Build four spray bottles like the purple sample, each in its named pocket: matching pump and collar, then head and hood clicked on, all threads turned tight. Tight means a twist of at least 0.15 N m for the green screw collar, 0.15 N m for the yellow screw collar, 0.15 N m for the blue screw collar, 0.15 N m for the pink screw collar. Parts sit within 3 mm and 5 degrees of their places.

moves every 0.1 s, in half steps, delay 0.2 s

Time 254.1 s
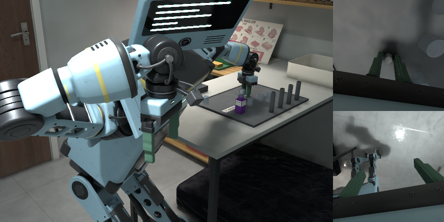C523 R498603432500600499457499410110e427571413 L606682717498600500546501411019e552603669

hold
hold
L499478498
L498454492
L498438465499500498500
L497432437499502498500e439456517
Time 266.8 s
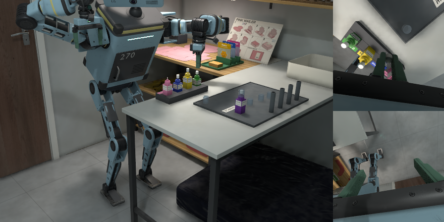C523 R411603678500600499421499438110e337571691 L544641719501600502475502403015e578598784

B500523496
B501521496
B501519496
B500517496
B500516497
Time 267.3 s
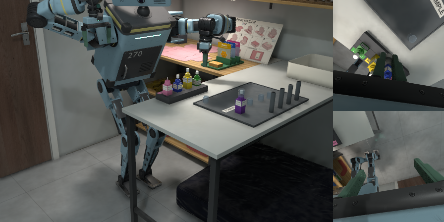C523 R419603687500600499420499439110e346571701 L553641725501600501474502404015e588598790

B500514498
B500511498
B500509498
B501507498
B500505499
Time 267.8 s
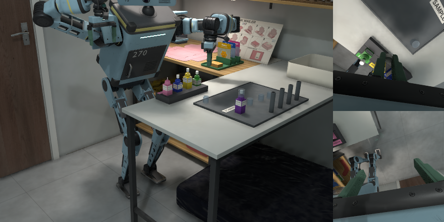C523 R424603692500600499420499440110e352571707 L558641729501600501473502404015e595598793

hold
hold
hold
hold
hold
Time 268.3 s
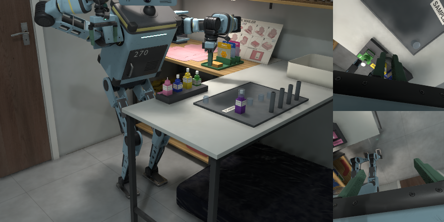C523 R425603693500600499420499440110e353571709 L559641729501600501472502404015e596598794

hold
hold
hold
L485488496
L467480492
L443484484
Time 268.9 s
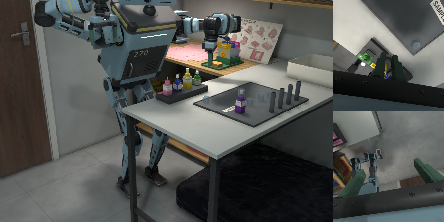C523 R425603692500600499420499440110e353571709 L559641729501600502472502404015e596598794

L420494480500502500500
L407502475
L400510474499502503500
L400514474
L400514474500502500500
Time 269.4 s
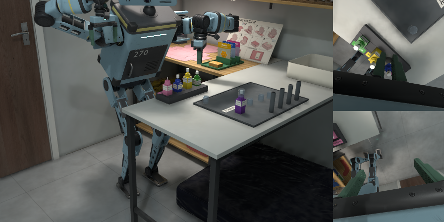C523 R425603693500600499420499440110e353570709 L542638725501600501472502404015e590595781

L400516474500502500500
L400518474
L411520478
L426524481498502501500
L451528487
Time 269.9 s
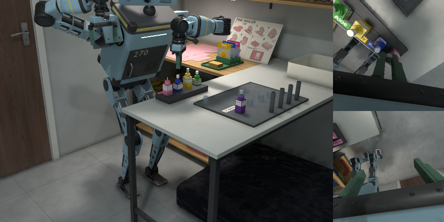C523 R425603692500600499420499440110e353570709 L515642717501600501470501405015e575596763

L474526493
L489516496
hold
hold
hold
